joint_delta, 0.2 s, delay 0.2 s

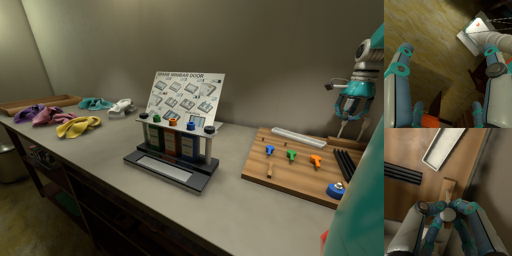R joints 23 111 -95 58 159 -55 33, 103 -828 932, 1 0 -100, -27 -96 0, 10, tips 0 -11 123, 10 0 123, 0 12 123, -12 0 123. L joints 88 78 -44 115 -61 114 -25, 346 301 1221, 0 0 -100, 0 -100 0, 126, tips 0 73 123, 73 0 123, 0 -73 123, -73 0 123. Torso joints 481. Base. Head -46 23. Camera 141 -66 1110, 64 -66 -39, -72 -70 0

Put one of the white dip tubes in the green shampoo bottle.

R515563544556440473551490t500508496i487500493m500486493r514500493 B500500500 E501500
